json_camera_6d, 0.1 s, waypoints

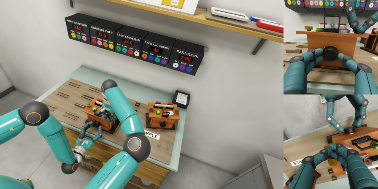R -175 135 820, -13 72 68, -81 -48 34, 0, tips 0 -3 144, 12 3 146, -12 5 146. L -269 186 854, 29 -63 72, 95 29 -12, 37, tips 0 27 145, 12 -28 146, -12 -27 147. Base. Camera 823, 13 -72 -68
{"right": {"position": [-0.175, 0.135, 0.820], "rotation": [-0.574, 0.509, -0.642, -0.808, -0.477, 0.345], "gripper": 0.000, "thumb": [0.000, -0.003, 0.144], "index": [0.012, 0.003, 0.146], "middle": [-0.012, 0.005, 0.146]}, "left": {"position": [-0.269, 0.186, 0.854], "rotation": [0.135, -0.719, -0.682, 0.948, 0.293, -0.121], "gripper": 0.037, "thumb": [0.000, 0.027, 0.145], "index": [0.012, -0.028, 0.146], "middle": [-0.012, -0.027, 0.147]}, "base": [0.000, 0.000, 0.000]}

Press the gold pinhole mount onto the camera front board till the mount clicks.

{"right": {"position": [-0.176, 0.143, 0.827], "rotation": [-0.572, 0.506, -0.646, -0.810, -0.473, 0.346], "gripper": 0.000, "thumb": [0.000, 0.003, 0.142], "index": [0.012, -0.003, 0.144], "middle": [-0.012, 0.001, 0.144]}, "left": {"position": [-0.272, 0.191, 0.852], "rotation": [0.139, -0.722, -0.678, 0.948, 0.296, -0.121], "gripper": 0.037, "thumb": [0.000, 0.027, 0.145], "index": [0.012, -0.028, 0.146], "middle": [-0.012, -0.027, 0.147]}, "base": [0.000, 0.000, 0.000]}
